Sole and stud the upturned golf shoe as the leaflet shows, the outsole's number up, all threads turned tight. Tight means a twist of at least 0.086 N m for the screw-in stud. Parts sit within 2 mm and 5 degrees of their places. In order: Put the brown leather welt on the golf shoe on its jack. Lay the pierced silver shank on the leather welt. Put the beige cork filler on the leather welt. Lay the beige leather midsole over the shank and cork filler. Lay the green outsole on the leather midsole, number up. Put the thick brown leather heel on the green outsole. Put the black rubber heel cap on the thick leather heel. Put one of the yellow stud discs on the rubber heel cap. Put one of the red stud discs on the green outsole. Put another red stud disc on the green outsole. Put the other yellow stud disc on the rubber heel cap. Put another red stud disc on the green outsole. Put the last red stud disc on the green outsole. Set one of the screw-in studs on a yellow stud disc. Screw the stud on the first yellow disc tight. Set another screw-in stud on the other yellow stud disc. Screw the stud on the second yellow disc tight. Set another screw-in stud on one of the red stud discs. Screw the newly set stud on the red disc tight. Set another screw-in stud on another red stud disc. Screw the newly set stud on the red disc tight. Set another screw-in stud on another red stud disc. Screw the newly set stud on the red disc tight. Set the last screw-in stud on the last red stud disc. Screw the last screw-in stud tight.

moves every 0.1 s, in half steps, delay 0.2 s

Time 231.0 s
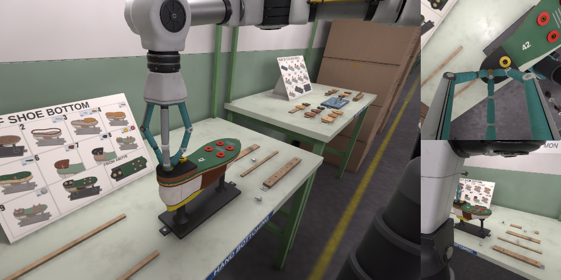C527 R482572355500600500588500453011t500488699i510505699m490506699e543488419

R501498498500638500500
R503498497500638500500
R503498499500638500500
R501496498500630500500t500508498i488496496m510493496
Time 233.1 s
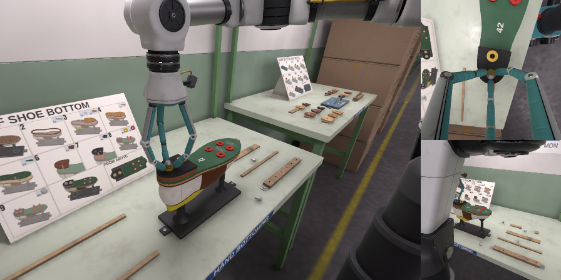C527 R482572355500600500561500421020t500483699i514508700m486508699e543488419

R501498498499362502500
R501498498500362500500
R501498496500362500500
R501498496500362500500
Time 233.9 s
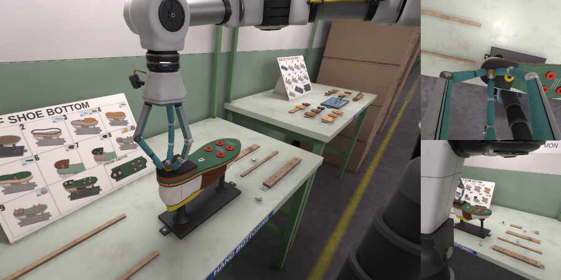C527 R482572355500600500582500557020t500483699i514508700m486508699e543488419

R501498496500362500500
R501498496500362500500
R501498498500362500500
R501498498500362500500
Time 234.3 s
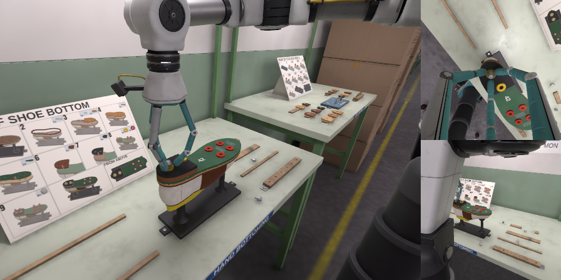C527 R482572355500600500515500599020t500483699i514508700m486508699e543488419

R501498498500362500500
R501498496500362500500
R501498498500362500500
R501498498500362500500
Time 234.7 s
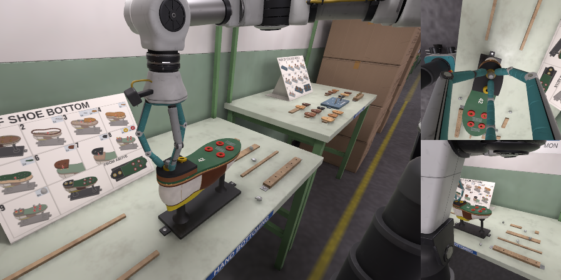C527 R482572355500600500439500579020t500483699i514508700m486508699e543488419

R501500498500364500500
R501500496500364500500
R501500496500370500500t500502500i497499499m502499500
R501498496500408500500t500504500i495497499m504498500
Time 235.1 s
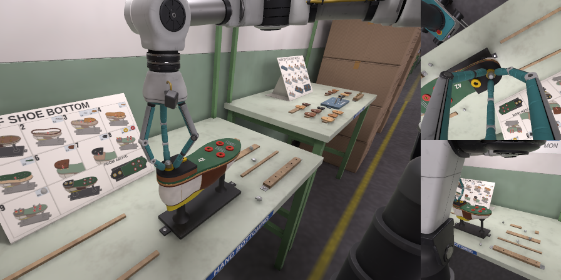C527 R482572355500600500401500510020t500483699i514508700m486508699e543488419

R501498496500452500500i495498500
Rt500504500i496498500m504498500
Rt500504500i501501500m500501500
Rt500502500i497498499m503498499
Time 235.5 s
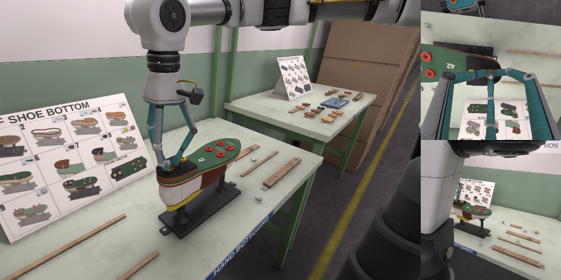C527 R482572355500600500408500461014t500486699i511507700m488507700e543488419

R501498498t500505498i491494497m509495497
Rt500508497i486492495m513492495
R501498498502506501500t500506497i490494496m510494496
R503498499502544501500i490495496
R503498499500588500500t500507498i489495496m510495496
R501498498500622500500m510494496
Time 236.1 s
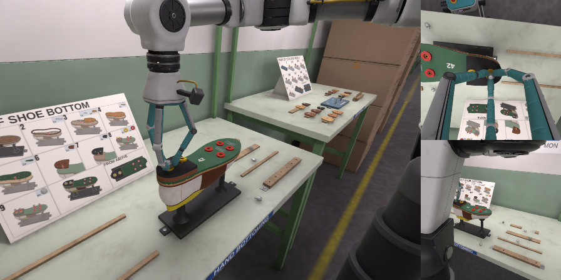C527 R482572355500600500407500462011t500488699i510506700m489506699e543488419

R501498498500634500500t500507498
R501498498500636500500t500508497i487494495m511493495
R503498499500638500500t500509497i485493494m513492495
R503498499500638500500
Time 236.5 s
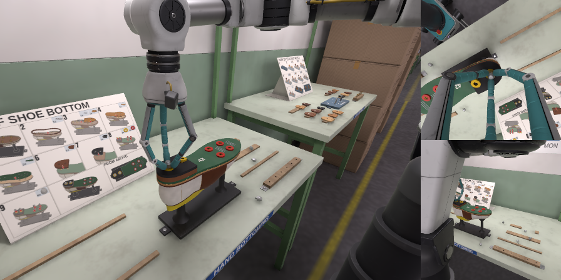C527 R482572355500600500408500539011t500488699i510506699m489506699e543489419

R503498499500638500500e500492500
R503498499500638500500
R503496497502638501500
R503498497500638500500
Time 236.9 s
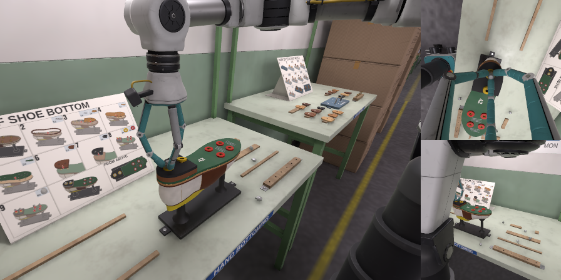C527 R482572355500600500455500589011t500488699i510506699m490506699e543488419

R503498497500638500500
R503498497500638500500
R503496497500638500500
R503498497500638500500
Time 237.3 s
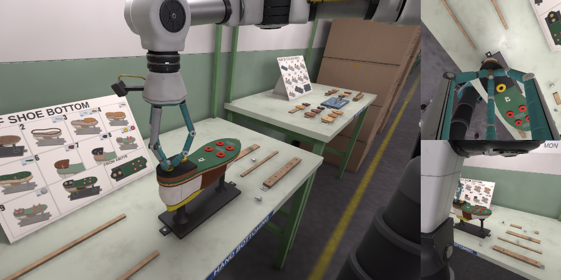C527 R482572355500600500534500594011t500488699i510505699m490506699e543487419

R503498497500638500500
R503498497500638500500
R501496496500638500500i485495494m512492495
R501496496500638500500
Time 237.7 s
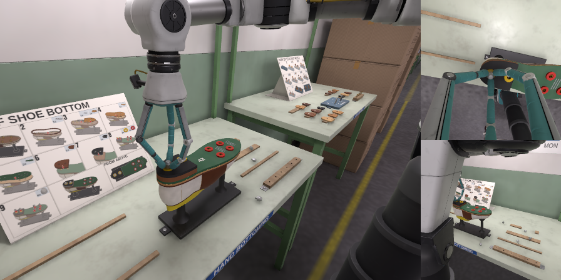C527 R482572355500600500592500540011t500488699i510505699m490506699e543487419

R501496496500638500500
R501496496500638500500
R501496496500636500500
R501496496500636500500
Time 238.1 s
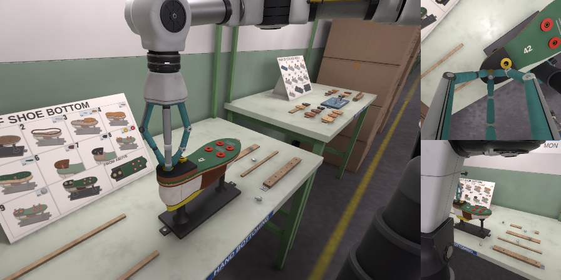C527 R482572355500600500592500461011t500488699i510506699m489506699e543488419

R501496496500638500500
R501496496500638500500
R501496498500638500500
R501498498500638500500
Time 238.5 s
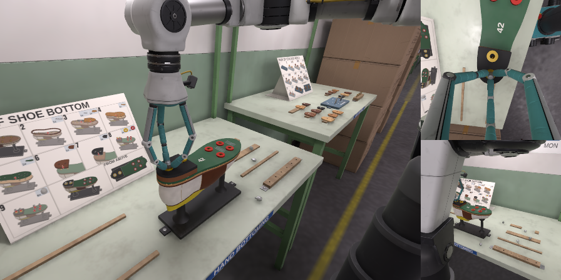C527 R482572355500600500535500406011t500488699i510506699m489506699e543488419

R501498498500630500500t500507497i489495496m510495496
R501496498500594500500t500502499i496498499m503498499
R501496498500550500500t500499500i501500500m499500500
Rt500498500i501501500m499500500
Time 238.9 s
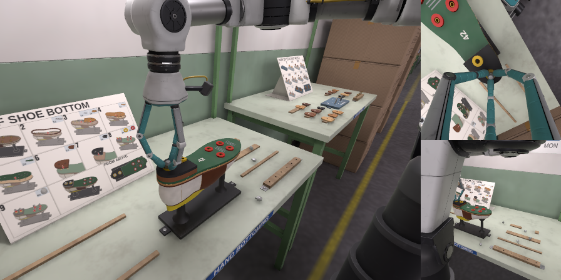C527 R482572355500600500459500409011t500488699i510506699m489506699e543488419

Rt500498500i501501500m498500500
Rt500498500i501501500m498501500
hold
hold
R501500496500456500500i502501499
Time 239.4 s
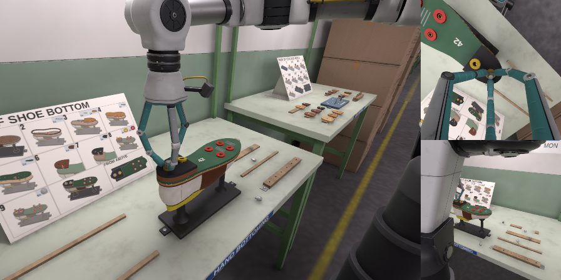C527 R482572355500600500447500415017t500485699i512507700m486507700e543488419

R501500496500410500500i502501500
R501500496500376500500t500499501
R501498496502366501500
R501498498502364501500t500499500
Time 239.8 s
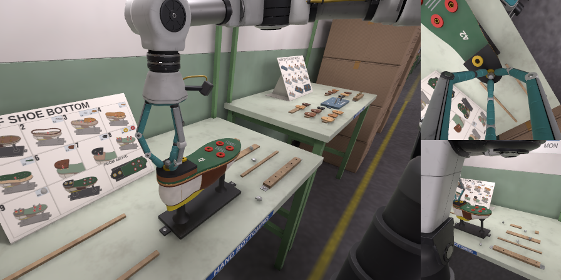C527 R482572355500600500484500401019t500484699i514508700m486508700e543488419

R501498498502362501500
R501498498500362500500m500501500
R501498496500362500500
R503498497500362500500
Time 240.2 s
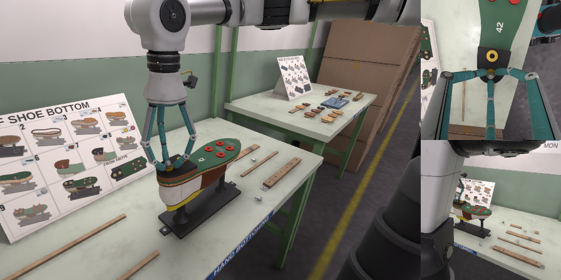C527 R482572355500600500552500414020t500483699i514508700m486508700e543488419

R503498497500362500500
R501498498500362500500
R501498498500362500500
R501498498500362500500
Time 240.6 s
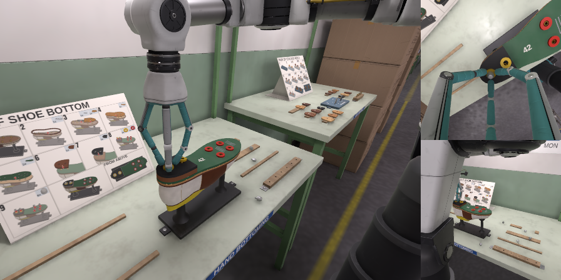C527 R482572355500600500598500479020t500483699i514508700m486509700e543488419

R501498496500362500500
R501498496500362500500
R501498496500362500500
R501498498499362502500
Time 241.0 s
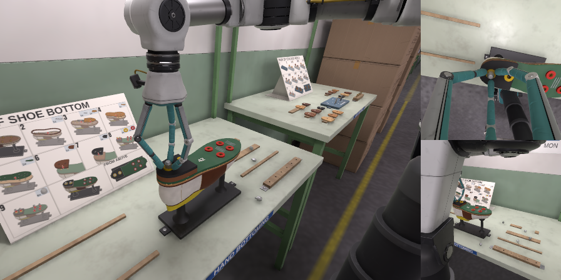C527 R482572355500600500576500564020t500483699i514508700m486509700e543488419

R501498498499362502500
R501498498500362500500
R501498496500362500500
R501498496500362500500
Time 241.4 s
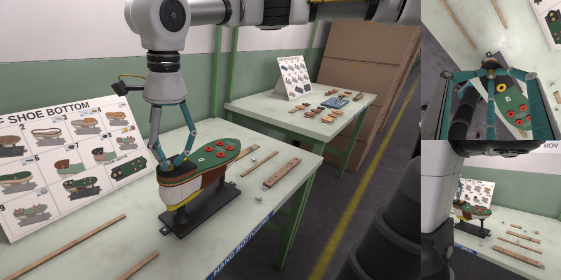C527 R482572355500600500516500599020t500483699i514508700m486509700e543488419

R501498496500364500500
R503498499500364500500
R501498498500362500500
R501498498500362500500
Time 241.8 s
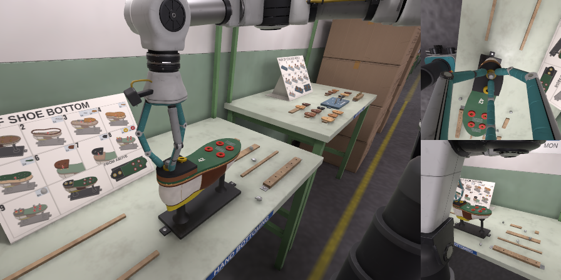C527 R482572355500600500439500580020t500483699i514508700m486509700e543488419

R501498498500362500500
R501498496500362500500
R501500496500370500500t500502500i497498500m503498500
R501500496500408500500t500504500i495497500m505497500
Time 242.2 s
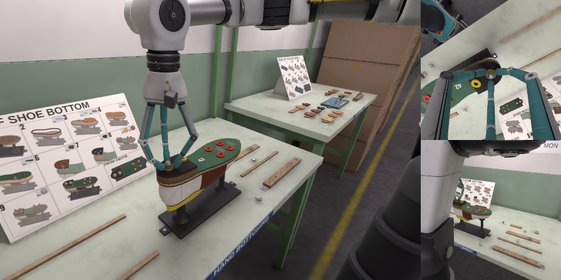C527 R482572355500600500400500501020t500483699i514508700m486509700e543488419

hold
R501498498502484501500t500504501i495497500m501499500
Rt500501500i499500499
Rt500505498i491495496m510495496
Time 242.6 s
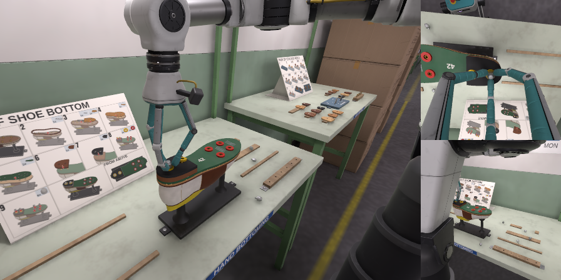C527 R482572355500600500408500462014t500486699i511506700m488507700e543488419

Rt500510495i485491493m517491493
Rt500511496i484490493m517491493
R503498499500508500500
R503496497500538500500
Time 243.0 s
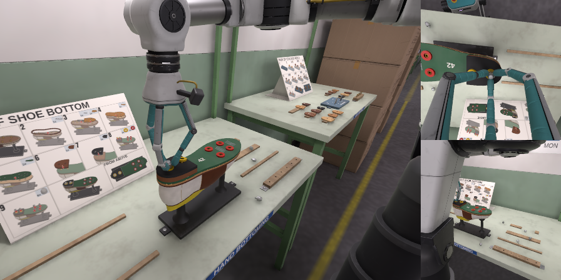C527 R482572355500600500408500461011t500488699i510506699m489506699e543488419

R503498497500576500500
R501498496500602500500
R501498496500614500500i483493494m514489494
R501498496500616500500
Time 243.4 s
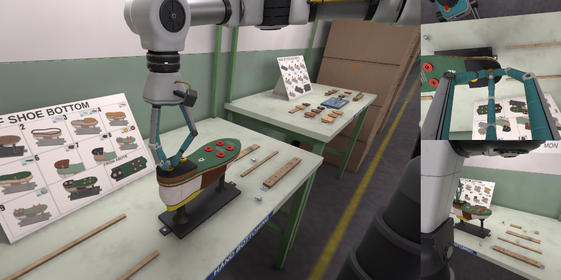C527 R482572355500600500401500486011t500489699i511505699m491508699e543488419

R501496496500616500500i482494493m513489494
R501496496500616500500
R501498496500616500500
R501498496499618502500i482495493m512488494
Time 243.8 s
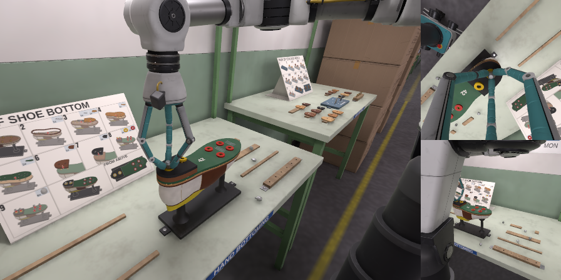C527 R482572355500600500419500558010t500488699i511505699m491507699e543488419

R501498496499616502500
R501498496500608500500
R501498498500598500500
R501498496500592500500
